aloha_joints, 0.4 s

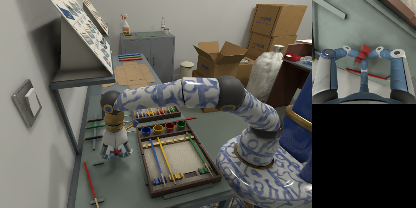R joints -16 48 -43 68 30 69 -113, 645 -86 40, 8 -7 -99, 2 100 -7, 21, tips 0 -21 132, 15 9 131, -14 9 132. Torso joints 418. Base. Camera 608 395 569, -21 -81 -54, -97 25 0
[-0.280, 0.843, -0.754, 1.184, 0.522, 1.211, -1.974, 0.15, 0.000, -0.021, 0.132, 0.015, 0.009, 0.131, -0.014, 0.009, 0.132, 0.418, 0.000, 0.000, 0.000]

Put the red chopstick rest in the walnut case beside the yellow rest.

[-0.568, 0.568, -0.851, 1.623, 0.452, 1.114, -1.938, 0.03, 0.000, -0.017, 0.130, 0.012, 0.007, 0.129, -0.011, 0.006, 0.129, 0.418, 0.000, 0.000, 0.000]
